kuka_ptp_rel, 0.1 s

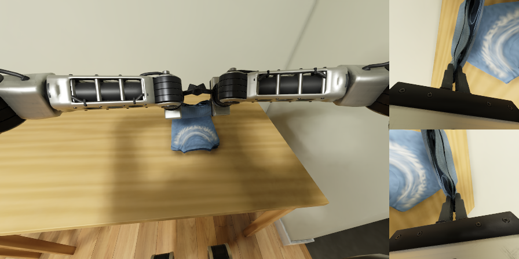R joints 92 39 -99 112 40 -73 -5, 551 -131 958, 75 -1 -66, 66 -1 75, 7. L joints 91 18 -97 100 41 -78 -1, 553 10 958, 74 -2 -67, -67 1 -74, 7. Torso joints 375. Base. Head -7 45. Camera 121 -10 1251, 71 -9 -70, -12 -99 0

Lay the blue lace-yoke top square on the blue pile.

R: PTP_REL {A1 -1.22, A2 0.40, A3 -0.82, A4 2.00, A5 -3.32, A6 -0.86, A7 2.18}
R: GRIP(7.2)
L: PTP_REL {A1 -0.87, A2 0.21, A3 -1.02, A4 1.92, A5 -2.63, A6 -0.93, A7 2.11}
L: GRIP(6.9)
